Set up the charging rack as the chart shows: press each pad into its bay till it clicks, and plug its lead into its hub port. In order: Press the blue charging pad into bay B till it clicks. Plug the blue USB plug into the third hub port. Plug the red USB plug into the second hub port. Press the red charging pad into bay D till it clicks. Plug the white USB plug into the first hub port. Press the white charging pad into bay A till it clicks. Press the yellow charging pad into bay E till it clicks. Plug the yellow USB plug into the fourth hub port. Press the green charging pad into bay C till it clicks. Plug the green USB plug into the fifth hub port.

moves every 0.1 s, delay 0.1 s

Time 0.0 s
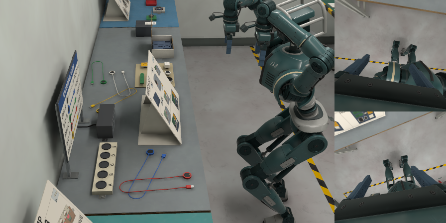C533 R573699691500600501507499600110e614660752 L598685633500600500506500600110e649666592

hold
R500498500 L500498500
R500494500e500494500 L500494500e500494500
R500489500e500488500 L500489500e500488499
R500484500e500482500 L500484500e500483499
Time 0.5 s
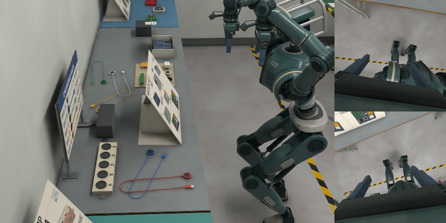C533 R573697691500600501507499600110e614659752 L598683633500600500506500600110e649665592

R500480500e500480500 L500479500e500480500
R500475500e500479499 L500475500e500478502
R500474500e500480498 L500474500e500478502
R500477500e500480499 L500478500e500479501
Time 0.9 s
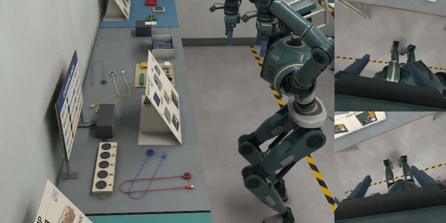C533 R573688691500600501507499600110e614651751 L598673633500600500505500600110e649656592

R500480500e500480500 L500480500e500480500
R500482500e500480500 L500481500e500480499
R500481500e500480500 L500481500e500480500
R500479500e500480500 L500480500e500480500
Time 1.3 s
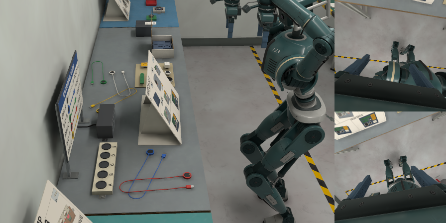C533 R573679691500600501507499600110e614642751 L598664633500600500506500600110e649647593

R500480500e500480500 L500480500e500480500
R500481500e500480500 L500480500e500480500
R500480500e500480500 L500480500e500480500
R500479500e500480500 L500480500e500480500
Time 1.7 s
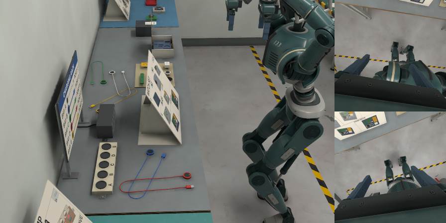C533 R573669691500600501507499600110e614633751 L598655633500600500506500600110e649638593

R500480500e500480500 L500480500e500480500
R500482500e500480501 L500481500e500480500
R500482500e500480501 L500481500e500480499
R500480500e500480500 L500481500e500480499
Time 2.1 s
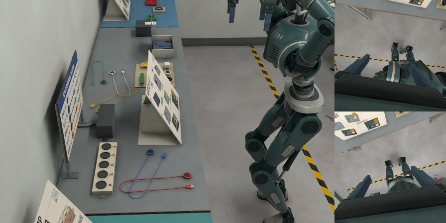C533 R573661691500600501507499600110e614624751 L598646633500600500506500600110e649629593

R500479500e500480500 L500480500e500480500
R500481500e500480500 L500481500e500480500
R500486500e500480502 L500485500e501482498
R500490500e500485502 L500491500e501487497
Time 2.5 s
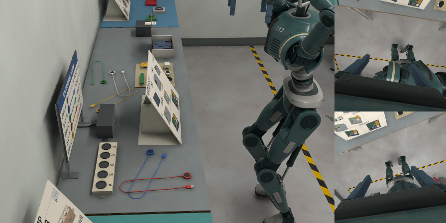C533 R573652691500600501507499600110e614615751 L598638633500600500506500600110e649620592

L500497500
hold
L500499500
hold
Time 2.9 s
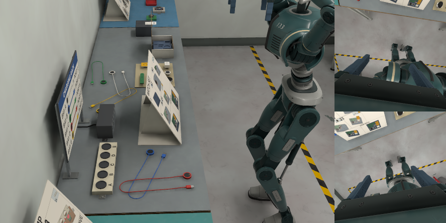C533 R573651691500600501507499600110e614611752 L598636633500600500506500600110e649617592

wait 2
R500500499
R500501497498501500500
R501501493496502500500
R502502490495503499500
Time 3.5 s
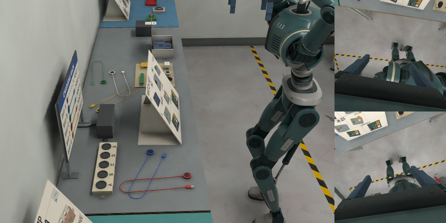C533 R573651690500600499508501600110e614612752 L598636633500600500506500600110e649617592

R502502487494505499500e501499500
R502502484492506499500e502498500
R503502481490507498500e501499501
R503502478488509497500e501500502
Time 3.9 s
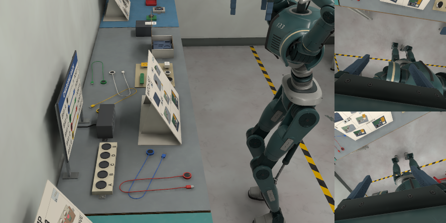C533 R574652683501599488515512598110e614611752 L598636633500600500506500600110e649617592

R503500475486511496500e501500503
R504499472485512495500e501500503
R504497470484513494500e501499503
R504495468482516492500e501499503
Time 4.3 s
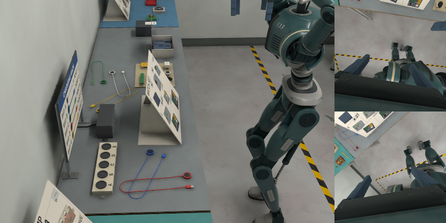C533 R576652672504594467533530589110e614611753 L598636633500600500506500600110e649617592

R503492467481518490500e501500504
R502489467480519489500e501500504
R500486468479520487500e501499504
R498483469478522484500e501499504
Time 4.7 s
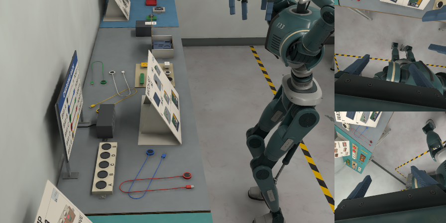C533 R577648657504580440562546564110e615611754 L598636633500600500506500600110e649617592

R494481471478524481500e501500504
R490479475478525479500e501500504
R485478479477527478500
R480478484476528476500
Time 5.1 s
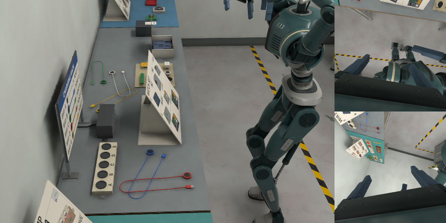C533 R573640645496555417591537520110e615611755 L598636633500600500506500600110e649617592

R475479490475529473500
R468479497474531469500
R461480503471533462500
R456482509468533456500
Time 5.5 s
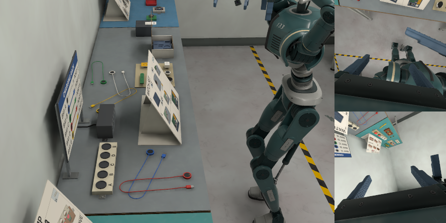C533 R561630641472527408594491468110e615611757 L598636633500600500506500600110e649617592

R452488515466532454500
R452495521465531454500
R453503526465530454500e492505501
R455510531464530455500e493504499
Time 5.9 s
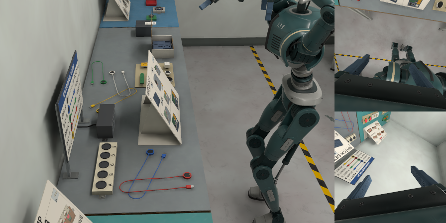C533 R540627649441512420539418458110e612613757 L598636633500600500506500600110e649617592

R459519535463532456500e492505500
R464526539463533458500e492506501
R469531541464534460500e492506501
R474534543463536461500e491507501
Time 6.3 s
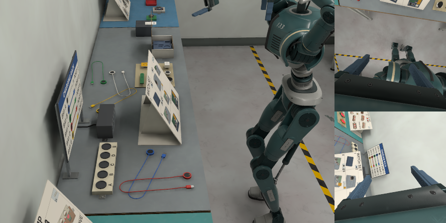C533 R523636665417522448468406511110e608615758 L598636633500600500506500600110e649617592

R481536543462537463500e490508503
R489537541464537465500e490508505
R495538540466537467500
R500535541468538470500
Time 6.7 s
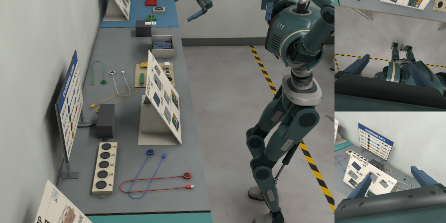C533 R516652684416549477454457578110e604619759 L598636633500600500506500600110e649617592

R503531544470538472500
R506526544473537476500e490514520
R508524543476537478500e489516522
R510523541479536479500e491515522
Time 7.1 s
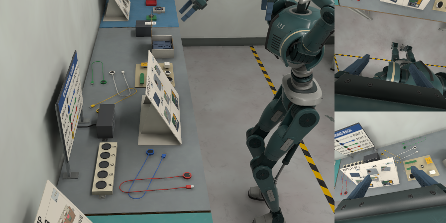C533 R518665703433574495502509600110e600623766 L598636633500600500506500600110e649617592

R512521538482534480500e493514521
R515520535484532482500e495514520
R516518532487531483500e496513518
R517516529489529483500e497513516
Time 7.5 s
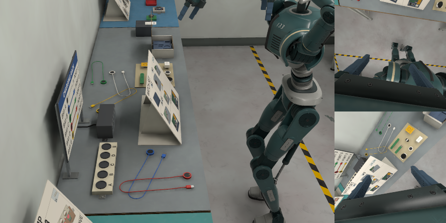C533 R524674720456590501556526579110e596630776 L598636633500600500506500600110e649617592

R517514526491526484500e497512515
R516512523493524486500e498511514
R516509520494522487500e499510512
R515508518496519488500e499510511
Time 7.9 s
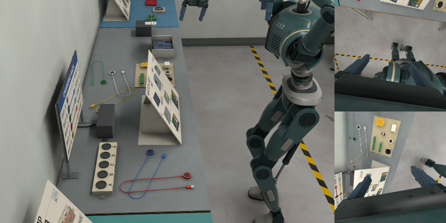C533 R531680731478598502587518547110e595635783 L598636633500600500506500600110e649617592

R513507516497516489500e499508509
R511506513498514491500e499507508
R510504510499512493500e500506507
R508503508499509494500e500505505
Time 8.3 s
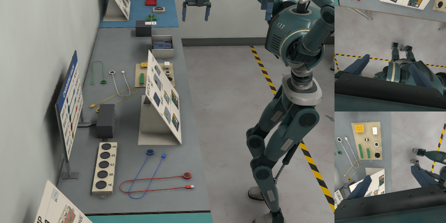C533 R537683737494600501597506523110e595639787 L598636633500600500506500600110e649617592

R506502506499506495500
R504501504499504497500
R502501502500502499500
hold
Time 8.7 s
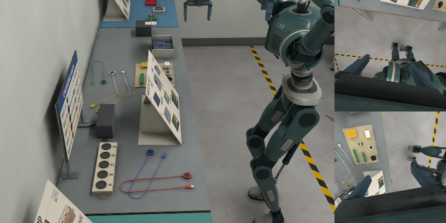C533 R539684740500600500599500514110e595641789 L598636633500600500506500600110e649617592

hold
R500500500500500500500
hold
L499501500502498500500
L499502501505496501500
L498502501508495501500
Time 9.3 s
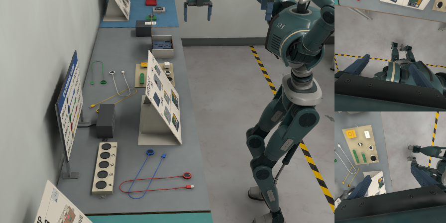C533 R540684740500600500599500514110e595641789 L598636633500600501504499600110e649617592

L497502501511493501500e506507492
L496503502514491501500
L496503503517489501500e509512488
L494502503520487500500e510514487
